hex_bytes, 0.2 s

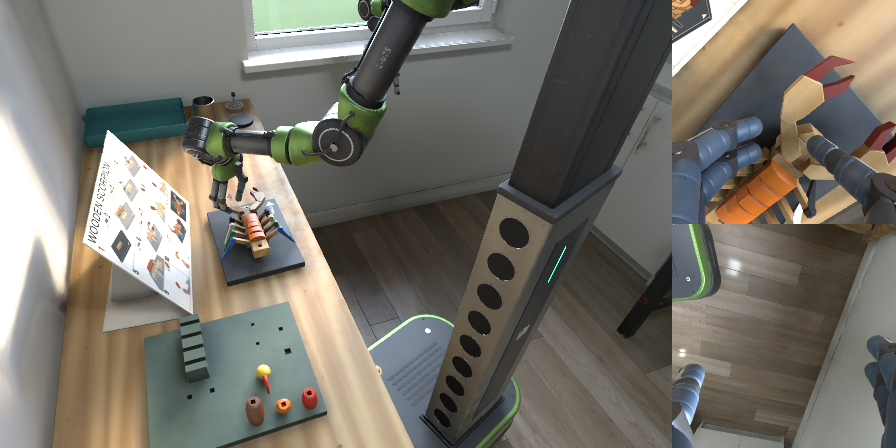R 175 644 1470, 0 100 0, -63 0 78, 126, tips 0 -75 146, 12 74 147, -12 74 147. L -253 754 943, -2 100 -2, 48 3 87, 36, tips 0 27 145, 12 -26 146, -12 -25 146. Base. Camera 851, 2 66 75, 100 -3 0

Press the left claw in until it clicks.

8008008008008008000008008008008008008008008008007F47E27F87EF7F09BEB80800800800800800800800800800800800800
